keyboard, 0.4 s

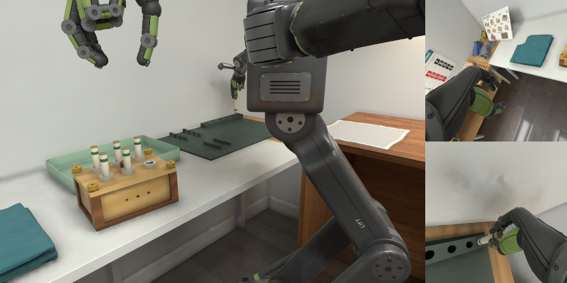R 113 297 1681, 0 100 0, -10 0 100, 10, tips 15 34 124, 24 57 125, 6 61 125, -10 41 58, -22 41 52. L -108 13 380, -1 100 0, 99 1 12, 34, tips 15 -22 125, 24 -71 125, 6 -71 125, -10 -40 66, -21 -39 59. Base. Camera 1192, -1 31 95, 100 3 0

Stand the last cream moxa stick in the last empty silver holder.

R> a47 r17 s58 q16 x10 thumb -1 3 -1 middle 0 -2 0 ring 0 1 -1 little -1 1 -1 L> x1
